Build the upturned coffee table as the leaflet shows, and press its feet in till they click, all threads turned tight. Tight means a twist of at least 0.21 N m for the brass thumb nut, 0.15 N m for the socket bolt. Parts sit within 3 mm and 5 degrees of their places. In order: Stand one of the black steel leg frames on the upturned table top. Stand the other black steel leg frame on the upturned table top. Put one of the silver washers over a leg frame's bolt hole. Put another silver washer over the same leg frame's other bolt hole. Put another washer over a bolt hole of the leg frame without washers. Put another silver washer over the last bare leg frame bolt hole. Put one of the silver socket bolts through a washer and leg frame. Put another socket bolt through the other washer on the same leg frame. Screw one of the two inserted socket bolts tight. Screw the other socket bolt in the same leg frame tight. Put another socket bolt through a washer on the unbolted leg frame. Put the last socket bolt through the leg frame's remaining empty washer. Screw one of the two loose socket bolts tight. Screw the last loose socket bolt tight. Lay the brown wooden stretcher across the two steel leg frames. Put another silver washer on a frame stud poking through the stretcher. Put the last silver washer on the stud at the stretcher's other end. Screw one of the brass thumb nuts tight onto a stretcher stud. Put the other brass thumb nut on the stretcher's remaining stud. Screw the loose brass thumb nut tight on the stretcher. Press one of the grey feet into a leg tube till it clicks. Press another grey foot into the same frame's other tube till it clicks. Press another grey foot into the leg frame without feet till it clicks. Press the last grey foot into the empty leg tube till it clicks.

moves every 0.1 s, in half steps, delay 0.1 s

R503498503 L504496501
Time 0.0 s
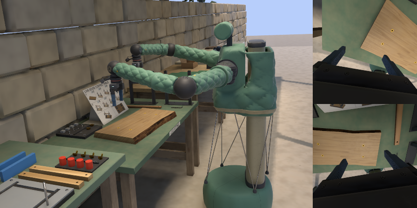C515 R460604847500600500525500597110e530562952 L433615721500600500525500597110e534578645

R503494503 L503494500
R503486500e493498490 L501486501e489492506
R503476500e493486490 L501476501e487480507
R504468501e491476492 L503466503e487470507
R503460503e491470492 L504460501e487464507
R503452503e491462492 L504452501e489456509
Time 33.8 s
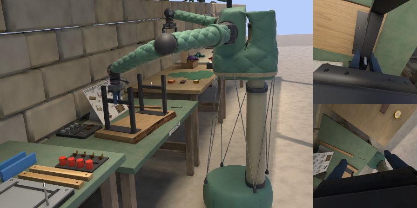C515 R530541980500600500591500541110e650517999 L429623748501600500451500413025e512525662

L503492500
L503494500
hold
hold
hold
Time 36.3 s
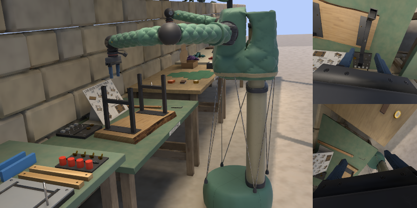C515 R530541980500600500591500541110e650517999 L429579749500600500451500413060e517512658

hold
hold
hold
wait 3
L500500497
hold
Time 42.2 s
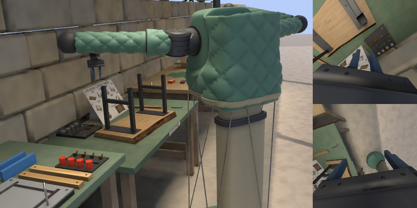C515 R635541863500600501592500460110e737517795 L393593779500600500403500476022e388516654

L467604465501492501500
L465600461501492501500
L462598458500492500500e499530499
L458598457500490500500e500524500
L458594457501488501500
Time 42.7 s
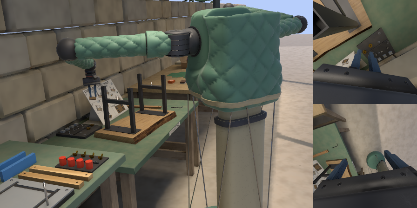C515 R635541863500600501592500460110e737517795 L384620769500600500405500469022e388524649

L457596456501488501500
L458598454500486500500
L460596458500486500500
L462598458500484500500e502530513
L465598461501484501500e501530525
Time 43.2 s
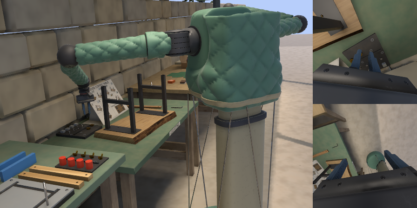C515 R635541863500600501592500460110e737517795 L372647758500600499410500457022e389532647

L471598467501486501500e502532527
L481588476500490500500e502536532
L490564487500494500500e502530532
L496536493
L500508497501498501500
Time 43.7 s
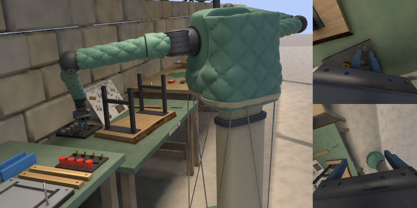C515 R634541863500600501592500460110e737517795 L367667753500600500414500450022e389539651

hold
L501496499
hold
hold
hold
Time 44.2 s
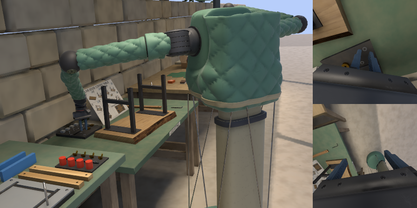C515 R635541863500600501592500460110e737517795 L368667753500600500414500449022e389539651

L501498501
hold
hold
hold
L500516500
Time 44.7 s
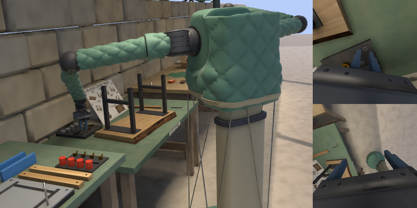C515 R635541863500600501592500460110e737517795 L368667753500600500414500449022e389539652

L499534501
L500538500
L500530500
L501520499
L501510499
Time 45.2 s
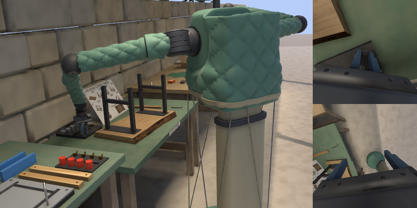C515 R634541863500600501592500460110e737517795 L367676754500600500414500449022e390543655

L501504499
hold
hold
hold
L501500499500500500491
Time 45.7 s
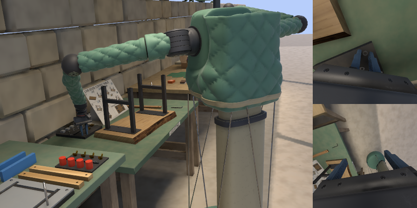C515 R635541863500600501592500460110e737517795 L367676754500600500414500449022e390544656

hold
hold
hold
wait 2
L501484499
L504466504500496500500e499488507
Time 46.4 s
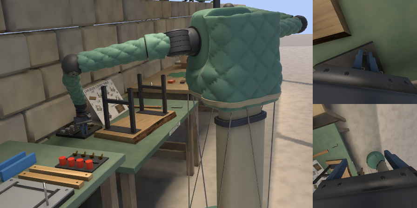C515 R635541863500600501592500460110e737517795 L368676754500600500414500449015e390543656

L512454522499484499500e499484521
L519456541499472499500
L527460553499464499500
L530460559497462497500
L534460566497462497500
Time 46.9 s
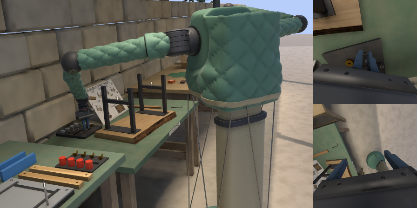C515 R635541863500600501592500460110e737517795 L372666763501600499427500432015e389540661

L535464564497462497500e504496565
L538466564499460499500
L541464564499460499500
L547464570498462496500
L551466571498462496500e513500570
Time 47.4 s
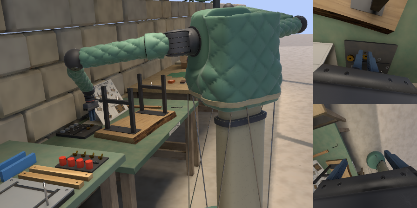C515 R635541863500600501592500460110e737517795 L382657781504600498455500411015e390538674

L560468577498462496500e516498576
L565468576498462496500e517500577
L574474573500462497500e517506572
L581476575501460496500e520506575
L586484569500460494500e523508574
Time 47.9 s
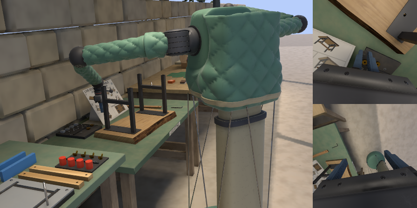C515 R635541863500600501592500460110e737517795 L399650802508600499489500401015e394537690

L589488566501460496500e524510573
L586500555500462497500e525516569
L586502552501462496500e527516567
L583506546501462496500
L582512542501460496500
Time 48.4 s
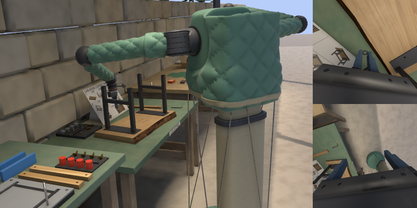C515 R635541863500600501592500460110e738517794 L422649819511599503526500403015e399538705

L579514537503460497500e527520553
L580516535503462497500e530518559
L579518534501462499500e531518557
L578520531501460499500e532526556
L576522528503460497500e534528554
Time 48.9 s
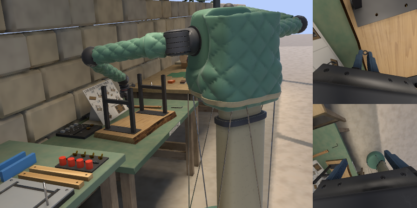C515 R635541863500600501592500460110e737517795 L443654829511599508558500418015e405542717

L577522529503460497500e535524553
L576526528503460497500e539528557
L571528527503464497500e539530554
L557528521501470499500
L543524516501478499500
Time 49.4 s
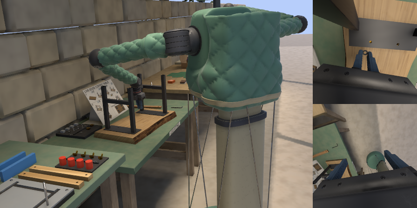C515 R635541863500600501592500460110e737517795 L463662837510599514582500443015e412547728

L523512508501488499500
hold
hold
hold
hold
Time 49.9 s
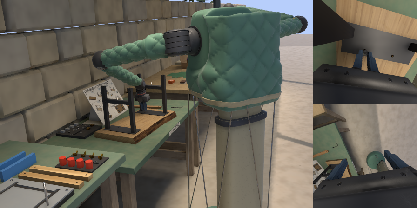C515 R635541863500600501592500460110e737517795 L467664839509598515587500450015e414549730

hold
hold
L498498496
hold
hold
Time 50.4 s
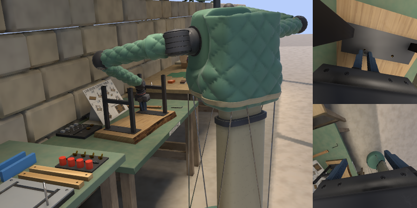C515 R635541863500600501592500460110e737517795 L467665839509598515586500450015e414549730

hold
hold
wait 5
L500508500
L500520500
L501522499
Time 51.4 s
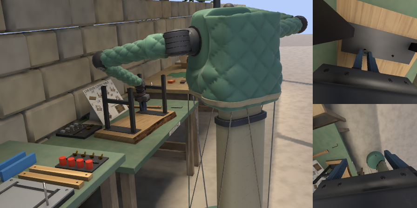C515 R635541863500600501592500460110e737517795 L467666839509598515586500450015e415550730

L500514497
L499506499
L499504499
hold
hold
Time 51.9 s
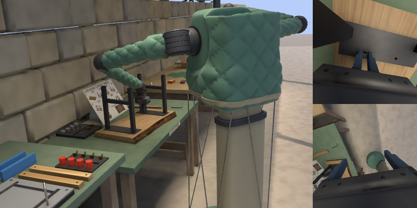C515 R635541863500600501592500460110e737517795 L467669840509598515586500450015e415552731

hold
L500500497500500500507
hold
hold
hold
L493488493
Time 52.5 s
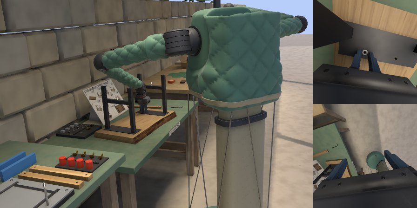C515 R635541863500600501592500460110e737517795 L467669840509599515586500450022e415552731

L484468488e494484497
L461452480500498500500
L434448470499500501500
L413460461497500503500e471480461
L403466462497500503500e472482460
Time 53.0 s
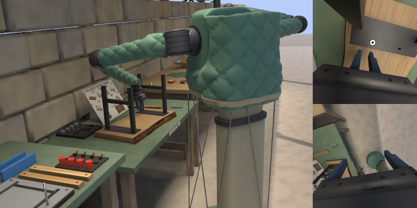C515 R635541863500600501592500460110e737517795 L454660834508599514587500450022e408545722

L397472463496500502500e475486460
L395478463496500502500e478492462
L395478463496500502500e479492461
L394480460494500503500e482494464
L397478460494500503500e485494469
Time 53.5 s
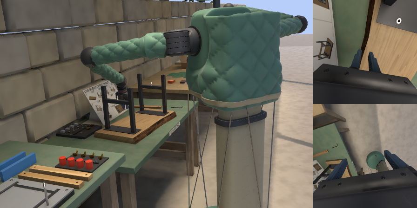C515 R635541863500600501592500460110e738517794 L427654824506599510587500450022e400540708

L400480457494500503500e487494471
L397486451496498504500e487496471
L401494450496498504500e490500473
L400502448494500503500e491508469
L398508447e492512473
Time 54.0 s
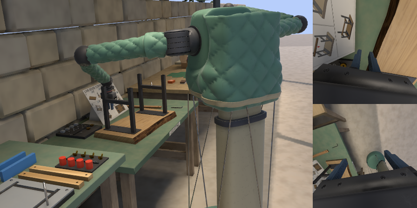C515 R635541863500600501592500460110e738517794 L403652813503600506587500451022e396537699

L398514447497500503500e494514477
L401514450497500503500e497518486
L404520450497500503500e500520489
L404520450497500503500e501520490
L401522450e501526499
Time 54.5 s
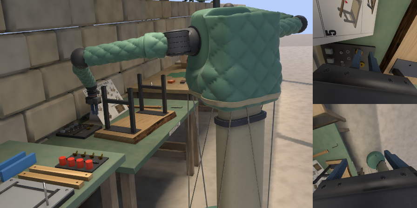C515 R635541863500600501592500460110e738517794 L377656800502600503587500450022e394539689

L403524451497500503500e504528501
L401526450e506530503
L407528452499500501500e507532515
L417528456499500501500
L441524469499500501500
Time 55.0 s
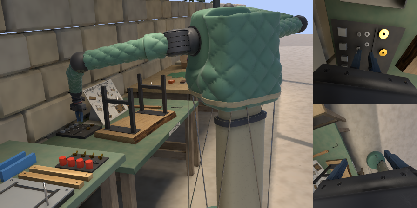C515 R635541863500600501592500460110e738517794 L350665787501600501587500450022e393545685

L466516481
L487508490
hold
hold
hold
